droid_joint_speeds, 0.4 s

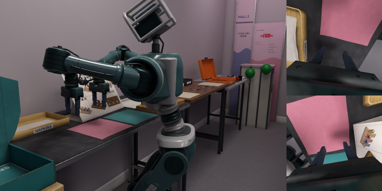R joints 110 31 -106 120 -79 77 15, 355 -82 953, 0 0 -100, 94 -34 1, 56. L joints 107 31 -106 108 -79 78 143, 420 95 954, 1 -1 -100, -94 35 -1, 56. Torso joints 365. Base. Camera -184 1163 1263, 22 -96 -19, -97 -23 0

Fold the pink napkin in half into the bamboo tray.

[-0.04, 0.17, -0.09, 0.44, -0.18, -0.08, 0.28, 0.46, -0.06, -0.08, -0.03, 0.33, -0.12, -0.12, 0.42, 0.46, -0.001, 0.000, 0.000, 0.000]
